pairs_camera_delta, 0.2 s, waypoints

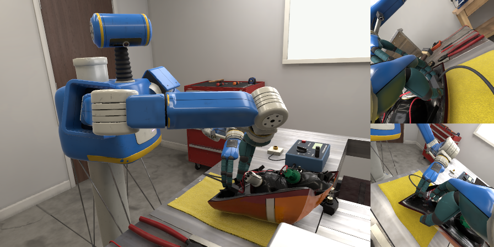R 154 129 681, -21 95 25, 32 -18 93, 58, tips 15 10 124, 21 83 126, 4 83 125. L 136 186 799, -4 100 0, 26 1 97, 40, tips 16 -19 124, 21 -73 125, 5 -73 125. Base. Camera 489, -6 -96 -27

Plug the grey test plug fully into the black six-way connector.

R: position x=-1 y=+0 z=+0 rotation rx=+0.2 ry=+0.2 rz=-0.2 grip=-1 thumb thumb_x=+0 thumb_y=+0 thumb_z=+0 index index_x=+0 index_y=+0 index_z=+0 middle middle_x=+0 middle_y=+0 middle_z=+0 | L: position x=-4 y=-6 z=-5 rotation rx=+4.3 ry=+2.4 rz=-4.1 grip=-14 thumb thumb_x=+3 thumb_y=-32 thumb_z=-10 index index_x=+0 index_y=+20 index_z=-6 middle middle_x=-1 middle_y=+13 middle_z=-4 | base forward=+0 left=+0 turn_left=+0.0
